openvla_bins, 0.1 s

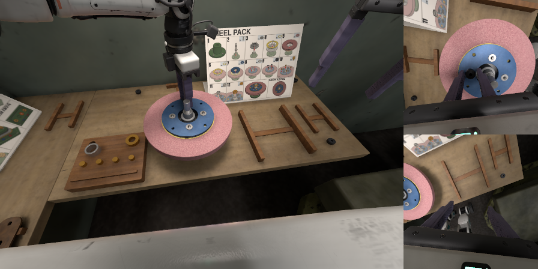R 290 -101 295, 0 59 81, 93 29 -21, 96. L -53 -119 497, 0 59 81, 44 72 -53, 35. Base. Head -5 54. Camera 481, 0 -59 -81

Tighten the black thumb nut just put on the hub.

128 128 128 128 128 128 192 128 128 128 128 127 127 4 128 128 128 128 128
